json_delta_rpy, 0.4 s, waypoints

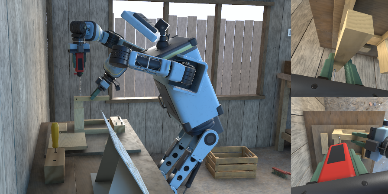R 566 -66 1156, -1 -1 -100, -97 -23 1, 42. L 496 -64 975, 65 -4 -76, 5 100 -1, 23. Base. Camera 644 1940 1405, -22 -95 -21, -98 22 2

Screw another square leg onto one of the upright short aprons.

{"right": {"position": {"x": 0.3, "y": -0.3, "z": -11.7}, "rotation": {"roll": 0.1, "pitch": 0.0, "yaw": 0.0}, "grip": 0.28}, "left": {"position": {"x": -0.2, "y": 0.2, "z": -4.6}, "rotation": {"roll": 0.0, "pitch": 0.9, "yaw": -0.1}, "grip": 0.11}}
